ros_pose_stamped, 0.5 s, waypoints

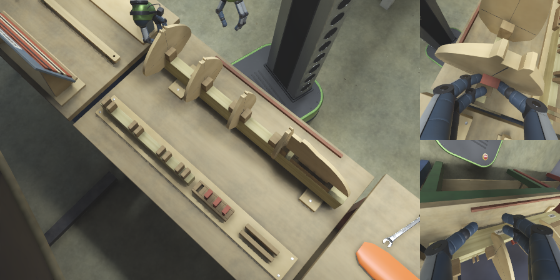R 228 -71 142, 29 50 -81, -48 81 33, 41, tips 0 -29 145, 12 29 147, -12 29 146. L 496 -129 191, -17 46 -87, 85 51 11, 19, tips 0 20 145, 12 -21 147, -12 -12 144. Base. Camera 783 665 1424, -18 -29 -94, -84 54 -1
right_pose: {position: {x: 0.2278, y: -0.0713, z: 0.1424}, orientation: {x: -0.207, y: 0.930, z: 0.225, w: 0.205}}
right_gripper: {position: 0.0409}
right_thumb: {thumb_x: 0.0000, thumb_y: -0.0294, thumb_z: 0.1449}
right_index: {index_x: 0.0115, index_y: 0.0286, index_z: 0.1466}
right_middle: {middle_x: -0.0115, middle_y: 0.0287, middle_z: 0.1464}
left_pose: {position: {x: 0.4960, y: -0.1287, z: 0.1910}, orientation: {x: -0.464, y: -0.848, z: -0.169, w: 0.192}}
left_gripper: {position: 0.0190}
left_thumb: {thumb_x: 0.0000, thumb_y: 0.0195, thumb_z: 0.1451}
left_index: {index_x: 0.0115, index_y: -0.0212, index_z: 0.1467}
left_middle: {middle_x: -0.0115, middle_y: -0.0120, middle_z: 0.1445}
base: {forward: 0.0000, left: 0.0000, turn_left: 0.000}

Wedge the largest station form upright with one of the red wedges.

right_pose: {position: {x: 0.2277, y: -0.0713, z: 0.1425}, orientation: {x: -0.207, y: 0.930, z: 0.225, w: 0.205}}
right_gripper: {position: 0.0411}
right_thumb: {thumb_x: 0.0000, thumb_y: -0.0291, thumb_z: 0.1449}
right_index: {index_x: 0.0115, index_y: 0.0288, index_z: 0.1466}
right_middle: {middle_x: -0.0115, middle_y: 0.0285, middle_z: 0.1464}
left_pose: {position: {x: 0.4956, y: -0.1279, z: 0.1762}, orientation: {x: -0.464, y: -0.849, z: -0.168, w: 0.191}}
left_gripper: {position: 0.0041}
left_thumb: {thumb_x: 0.0000, thumb_y: 0.0130, thumb_z: 0.1429}
left_index: {index_x: 0.0115, index_y: -0.0096, index_z: 0.1430}
left_middle: {middle_x: -0.0115, middle_y: -0.0118, middle_z: 0.1445}
base: {forward: 0.0000, left: 0.0000, turn_left: -0.001}
